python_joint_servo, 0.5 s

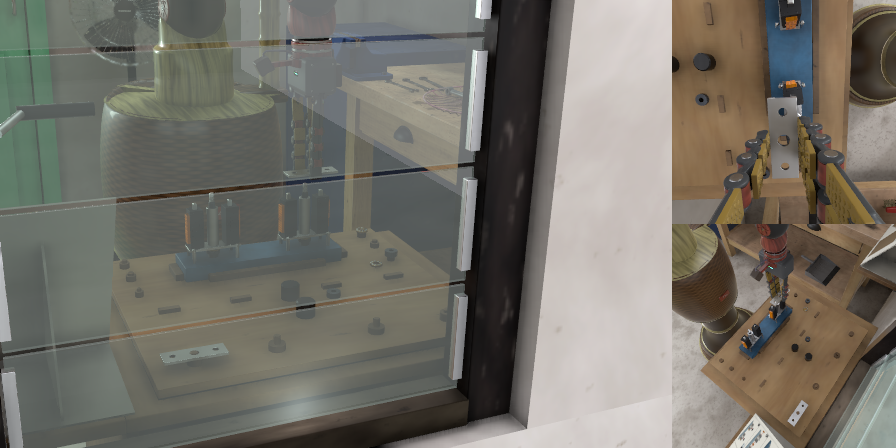R joints -5 -1 39 103 0 38 -81, 495 45 185, 1 0 -100, -100 7 -1, 27. Torso joints 257. Base. Camera 1772 -566 596, -83 43 -34, 45 89 2
arm.servo_j([-0.093, -0.013, 0.689, 1.791, 0.004, 0.658, -1.409])
arm.gripper.move(0.027)
torso.move(0.257)
base.move(0.000, 0.000, 0.000)

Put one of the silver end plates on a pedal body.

arm.servo_j([-0.089, -0.020, 0.707, 1.818, 0.001, 0.629, -1.412])
arm.gripper.move(0.000)
